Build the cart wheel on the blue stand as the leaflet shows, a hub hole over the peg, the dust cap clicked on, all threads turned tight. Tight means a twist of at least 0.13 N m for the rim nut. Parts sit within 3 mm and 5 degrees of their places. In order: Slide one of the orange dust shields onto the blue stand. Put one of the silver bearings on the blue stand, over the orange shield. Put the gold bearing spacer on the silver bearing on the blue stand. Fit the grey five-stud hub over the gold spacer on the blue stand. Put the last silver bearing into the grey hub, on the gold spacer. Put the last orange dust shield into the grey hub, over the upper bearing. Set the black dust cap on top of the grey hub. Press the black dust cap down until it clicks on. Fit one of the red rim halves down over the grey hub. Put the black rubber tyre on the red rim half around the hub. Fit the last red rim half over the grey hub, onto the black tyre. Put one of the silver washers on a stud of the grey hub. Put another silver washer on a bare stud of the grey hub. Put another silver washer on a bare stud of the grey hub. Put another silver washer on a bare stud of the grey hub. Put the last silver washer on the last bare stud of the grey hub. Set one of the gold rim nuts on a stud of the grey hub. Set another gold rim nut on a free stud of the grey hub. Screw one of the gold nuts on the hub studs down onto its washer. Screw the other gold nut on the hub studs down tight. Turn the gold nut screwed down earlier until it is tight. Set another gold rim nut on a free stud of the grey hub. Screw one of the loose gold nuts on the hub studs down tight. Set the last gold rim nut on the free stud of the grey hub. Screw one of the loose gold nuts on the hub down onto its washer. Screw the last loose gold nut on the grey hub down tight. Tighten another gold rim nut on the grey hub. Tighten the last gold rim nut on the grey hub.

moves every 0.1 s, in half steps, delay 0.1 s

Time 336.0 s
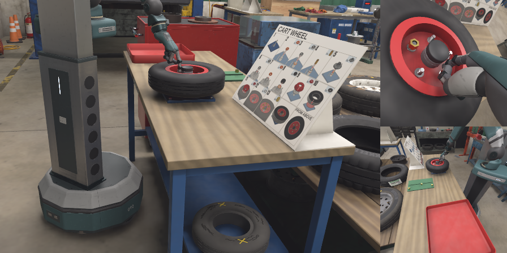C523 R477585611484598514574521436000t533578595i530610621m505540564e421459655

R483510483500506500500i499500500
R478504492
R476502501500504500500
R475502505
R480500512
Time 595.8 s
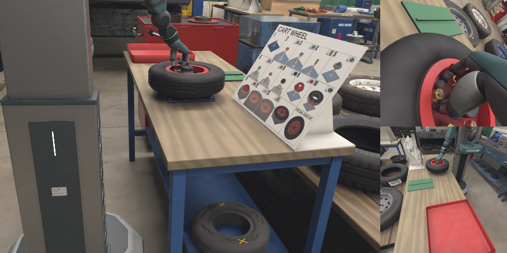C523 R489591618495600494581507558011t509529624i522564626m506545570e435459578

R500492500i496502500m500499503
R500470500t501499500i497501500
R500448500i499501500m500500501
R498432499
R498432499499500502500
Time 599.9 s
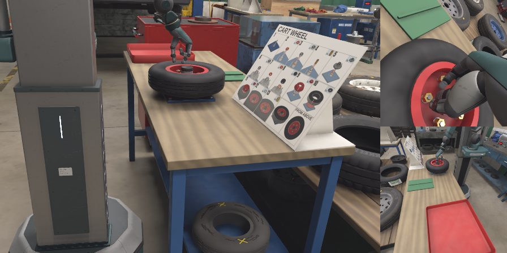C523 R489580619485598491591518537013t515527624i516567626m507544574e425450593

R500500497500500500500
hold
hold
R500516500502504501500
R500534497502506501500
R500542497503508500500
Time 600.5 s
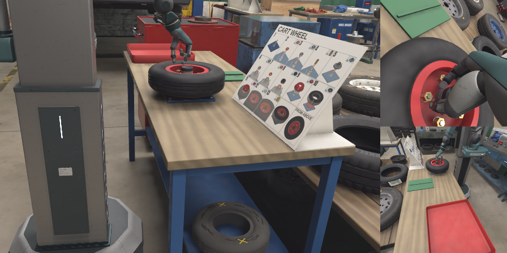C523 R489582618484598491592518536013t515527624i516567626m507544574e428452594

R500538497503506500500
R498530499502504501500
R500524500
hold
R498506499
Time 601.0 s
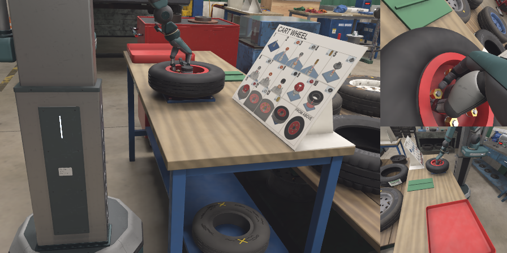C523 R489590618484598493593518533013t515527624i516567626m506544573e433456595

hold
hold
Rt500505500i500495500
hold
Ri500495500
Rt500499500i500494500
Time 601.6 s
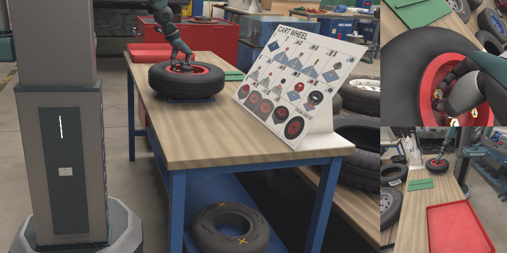C523 R489590618484599493593517533009t515530625i516563626m506544574e433456595

Ri500494500
Rt500506498i500494498
Rt501513497i502490496m500500497
Rt502518495i503486494
Rt501517495m500500497
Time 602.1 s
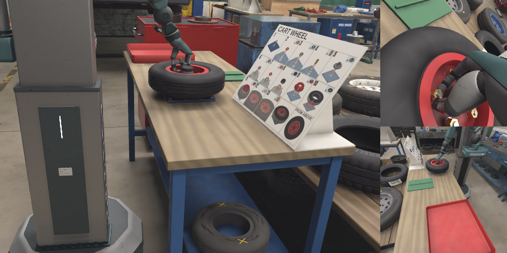C523 R489590618484599493593517533007t515530624i516560625m506544572e433456595

Rt501517495i502486495m500500497
Rm500500497
hold
Rm500500497
hold
hold
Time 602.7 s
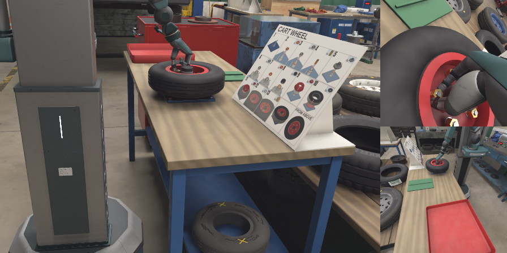C523 R489590618484598493593518533007t516530624i516559625m506546568e433456595

Rm501500497
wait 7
Rt501508498i502492497m500500501
Rt500496500i500504500m500500502
Rt498495500i501505500m500500503
Rt494497500i505503500m500500503
Rt489501500i510498500m500500503
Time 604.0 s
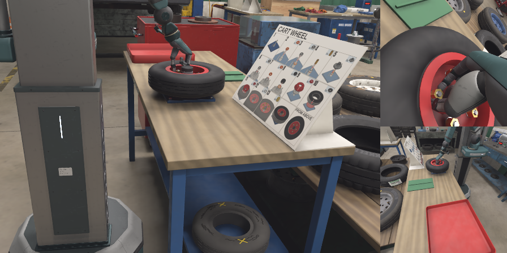C523 R489590618484598493593517533013t514527624i517563625m506546569e433456595

R499504502t488505500i512495500m500500503
Rt491507500i508493500
Rt500510500i501491499m500501503
Rt508514498i494486496
Rt512516497i492484494
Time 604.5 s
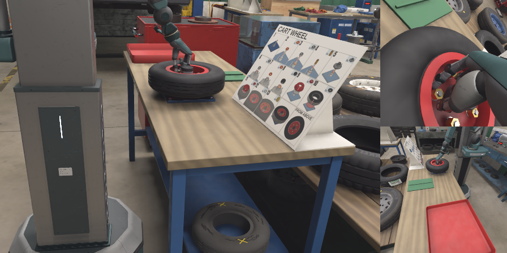C523 R489591618484599493593517533000t505536625i527555625m506546572e433456595

Rt513508498i494488495
Rt513508498
Rt513509498m500500501
Rt513511497i495488494
Rt513512496i495487494
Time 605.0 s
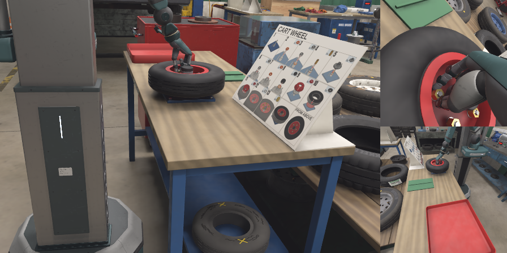C523 R489591618484598493593517533000t506535624i524555625m506547573e433456595

hold
Rt514514495i497486494
hold
hold
Rt511496501i496504500m500500501
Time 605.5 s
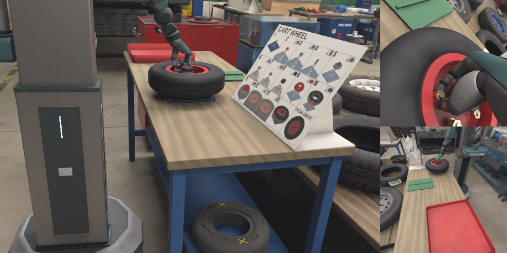C523 R489591619484598493593518533003t506533624i519556625m506547573e433456596

Rt511494501i496507501
Rt510494500i497507500
Rt500497500i502503500
Rt491500500i508500500
Rt486504500i512496500
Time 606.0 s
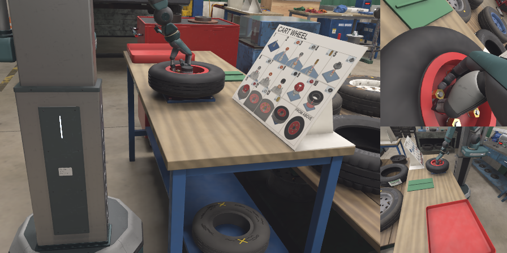C523 R489591618483598493593518533014t513527625i519563625m506547574e433456595

Rt487506500i511494500
Rt495508500i505492499
Rt505512499i497488497
Rt512516498i493484495
Rt514510498i493488495
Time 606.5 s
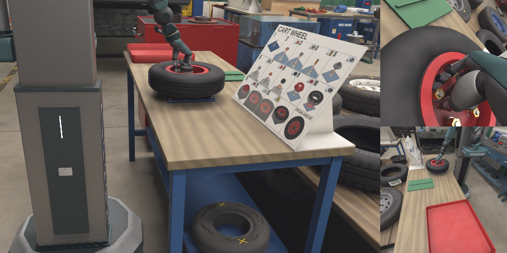C523 R489591618483598493593518533000t505536625i527554625m506547574e433456595

Rt513509498
hold
Rt513511497
Rt513512496i496488494
Rt513513495
Rt513514495i495487494
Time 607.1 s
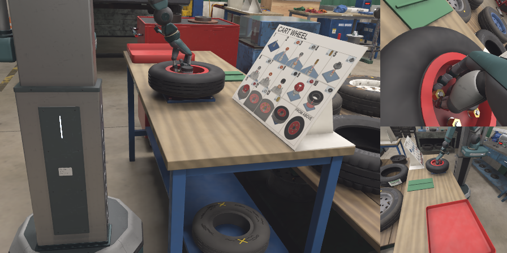C523 R489591618484598493593518533002t507534624i522556625m506547574e433456595

hold
Rt514515495
Rt510515495
Rt510509497i500493497
Rt510498500i499503500
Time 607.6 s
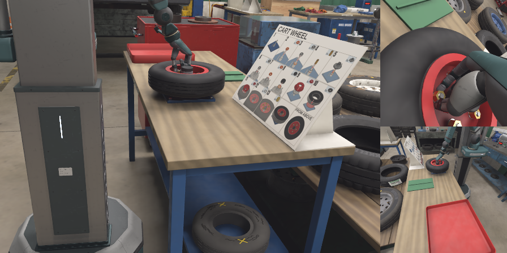C523 R489591619484598493593518533005t506532624i516556625m506547574e433456596

Rt511494501i499508501
hold
Rt502497500
hold
hold
Rt500501500
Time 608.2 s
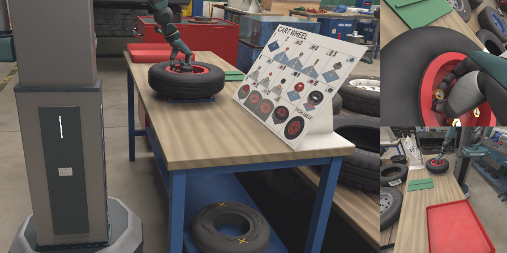C523 R489591618483598493593518533014t516526624i516564625m506547574e433456595

Rt499501500i499502500m500498500
Rm500497501
R500500500m500498500
R500488500m500498500
R500470500m500498499
R500450500i500501500m500498499
R498438499m500499499
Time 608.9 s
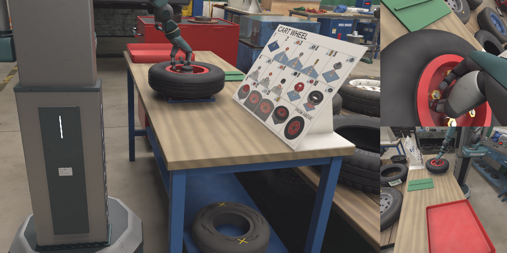C523 R489587618483598493593518533012t515527624i515565625m506544575e431454595

R505432491500502497500
R513432475502506494500
R526448452502510488500
R541472430501514483500
R545506426501516480500
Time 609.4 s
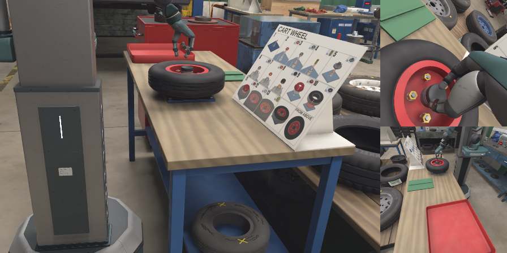C523 R494571609491599495596510527013t515527624i515566625m506543574e420447588

R540536432501514483500
R528548450500510487500
R517542467499506492500
R507526482
R502510491
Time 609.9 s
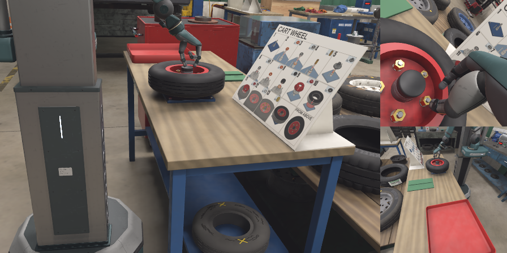C523 R501580598501600496598500519013t515527624i515566625m506543574e429451585

hold
hold
R500516500
R500534500498498499500
R501542498497496500500
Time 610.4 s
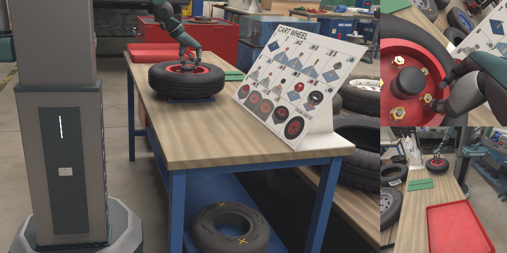C523 R501583598501600496598500519013t515527624i515566625m506543574e432453585

R501538498
R500530500498498499500
R499524502
R500514500
hold
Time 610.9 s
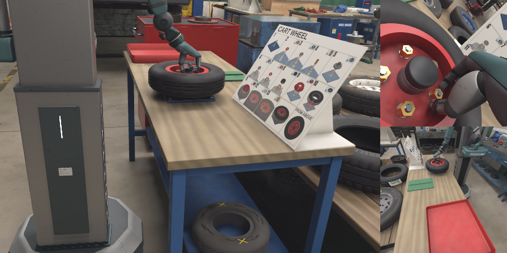C523 R501591598501600494598500521013t515527624i515566625m506543574e437458586

hold
hold
Rt500504500i500495500
hold
Rt500504500i500495500
Rt500504500i501494500m500501500
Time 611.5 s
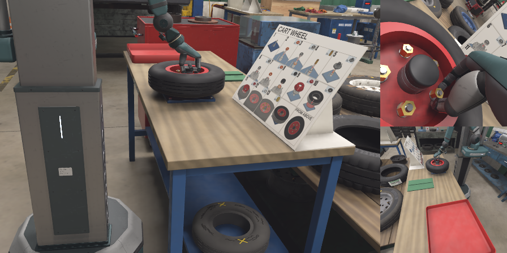C523 R501591598501600494598500521008t515530624i515562626m506543574e438458586

Rt500500499i500498500
Rt500505499i501493498m500500499
Rt501510497i502489496m500500497
Rt501514496i502487495
Rm500500497
Rt501515496i502486495m500500497
Rm500500497
Rm500500497
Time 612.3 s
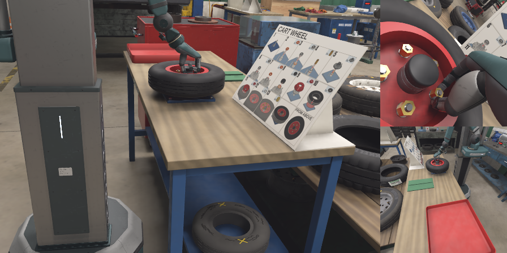C523 R501591598501600494598500521005t515532624i516560625m506544570e438458586

Ri502485495m500500497
Rt501515495m500500497
Rm500500497
hold
Rm500500497
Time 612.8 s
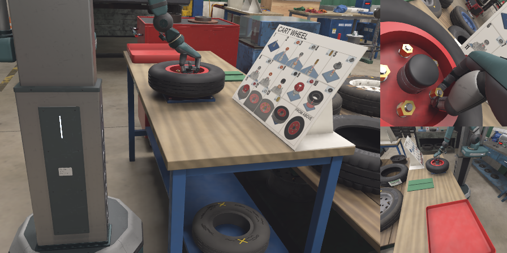C523 R501591598501600494598500521005t515532624i515560625m507544565e438458586

hold
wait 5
Rt501508497i502492497m500500501
Rt500496500i500504500m500500502
Rt498495500i501505500m500500503
Rt494497500i505503500m500500503
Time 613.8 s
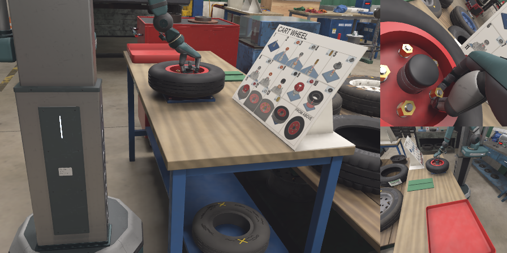C523 R501591598501600494598500521009t515529624i516563625m507544565e438458586

Rt490501500i510499500m500500503
Rt488505500i512495500
Rt491507500i508493500m500500502
Rt499510500i501491499
Rt508514498i494486496
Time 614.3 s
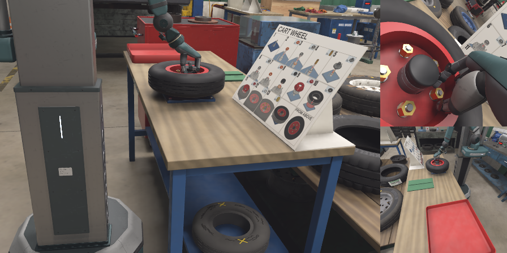C523 R501591598501600494598500521001t502535624i528557625m507544568e437458586

Rt513516497i493484494m500500501
Rt513509499i494488496
Rt513509498
Ri495488495
Rt513511496
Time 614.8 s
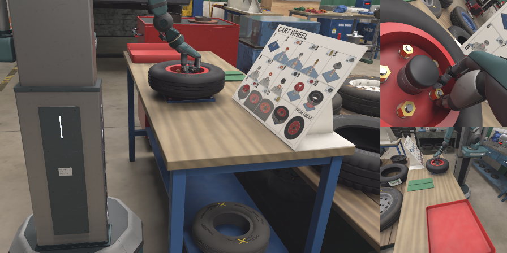C523 R501591598502600494598500521000t506537624i524556626m507544569e437458586

Rt514512495i496487493m500500501
Rt514513495i496487494
Rt514514495i496486494
hold
hold
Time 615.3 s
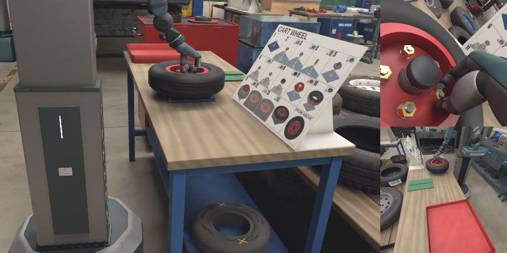C523 R501591598501600494598500521001t506535623i519557625m507544570e438458586

Rt511497500i497503500
Rt511494500i497507500
Rt510494500i497507500
Rt501497500i502503500
Rt492501500i508500500
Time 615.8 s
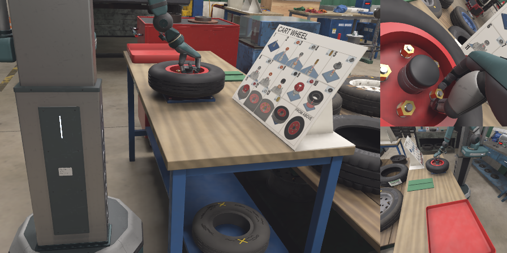C523 R501591598501600494598500521011t516528624i516564625m507544570e437458586

Rt487504500i512496500
Rt488507500i511494500
Rt495508500i504492499
Rt505512499i497488497
Rt512515498i493484495
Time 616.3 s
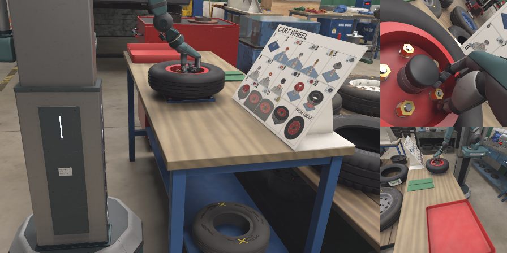C523 R501591598501600494598500521000t503536624i527556625m507544570e437458586

Rt514510498i494488496
hold
Rt513510497i495489495
Rt512512497i495488495
Rt513513496i495488494
Rt513514495
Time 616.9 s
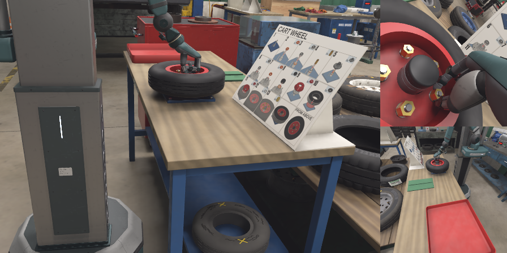C523 R501591598501600494598500521000t507535624i523556625m507544570e437458586

Rt514515494i497487494
hold
hold
Rt510515495
Rt510508498i498494498
Rt510498500i497504500
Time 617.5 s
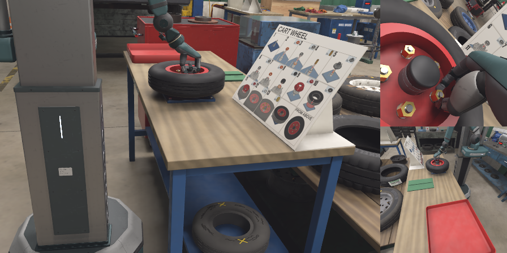C523 R501591598502600494598500521002t506533623i518557625m507544570e438458586

Rt511494501i497508501
hold
Rt504498500
Rt500499500
hold
hold
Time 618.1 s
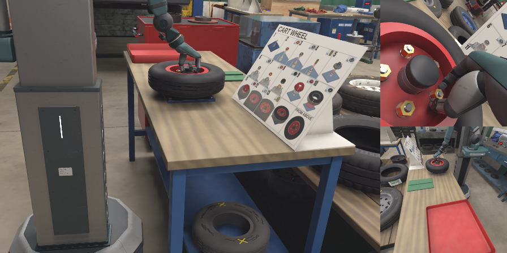C523 R501591598501600494598500521012t516527624i515564626m507544570e437458586

Rt500501500m500500502
Rt500501500i500501499m500499504
Rt499500500i500502499
R500482500m499500502
R500460500
R499438502
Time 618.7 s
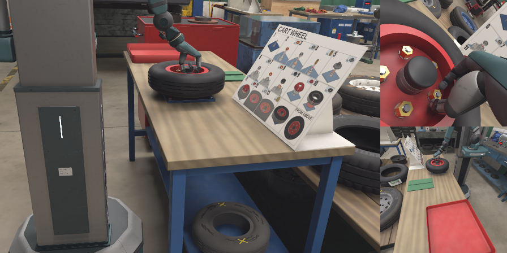C523 R501587598502600494598500521012t515527624i515566625m506543574e435455586

R499430502
R500440500503504503500
R501458498507510504500
R501478498510516503500
R501490498512520504500
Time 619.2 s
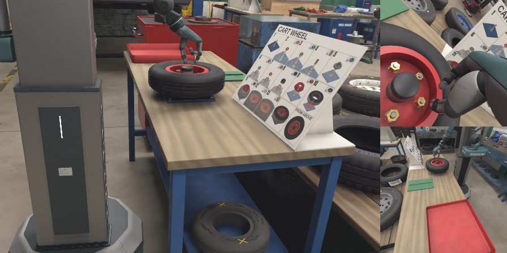C523 R501574598500600499599500515013t515527624i515566625m506544574e424449584

R500498497515522504500
R501500496515522504500
R500502497515522504500
R501500498513520506500
R500500497512518504500
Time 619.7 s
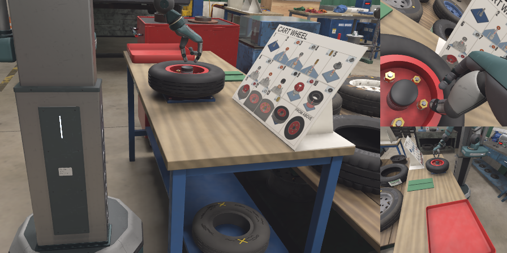C523 R501574598497599512600504496013t515527624i515566625m506544574e424449584

R500500497509516502500
R500500497507510501500
hold
hold
hold
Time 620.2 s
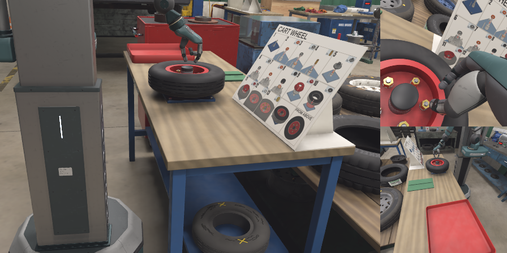C523 R501574598497599517599505488013t515527624i515566625m506544574e424449583

B504500502
B512500506
R500500503 B523500512
B534501517
B545501522
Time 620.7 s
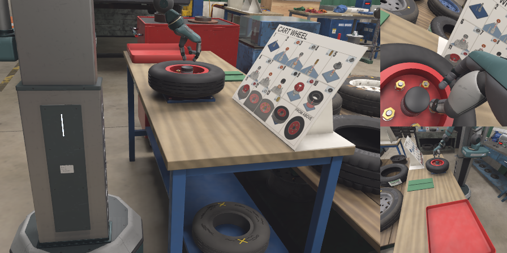C523 R499574606496599517599505490013t515527624i515566625m506544574e423449588

B554501526
B561501529
R499500502 B566502533
B569502535
B571502535
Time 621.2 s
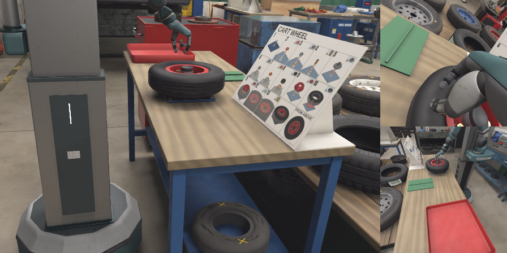C523 R487574652494599516600505502013t515527624i515566625m506544574e412449627

B570502534
B568502534
B564502531
B558502528
B549501524
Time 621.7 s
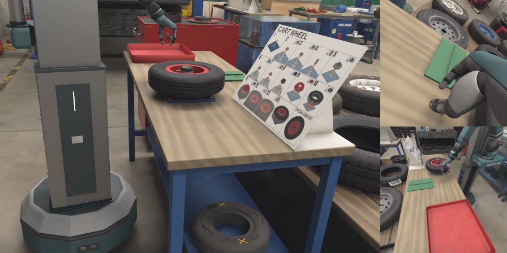C523 R470574692493599515599505513013t515527624i515566625m506544574e401449657

B540501519
B530501514
R501500498 B519501509
hold
B503500494
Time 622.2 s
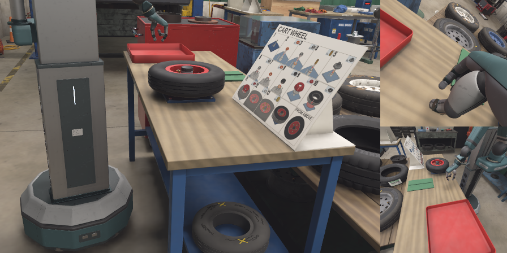C523 R460574713492599515598505518013t515527624i515566625m506544574e391449676

B504500486
B508500475
R499500502 B512500465
B516500455
B519499446
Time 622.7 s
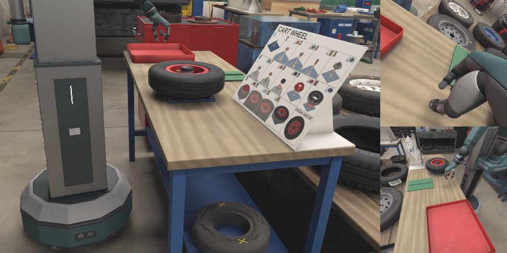C523 R464574707493599516599505509013t515527624i515566625m506544574e392449678

R499500502500500500500 B521499437
R500500500 B523499431
R501500498 B525499426
B528498420
B529498415
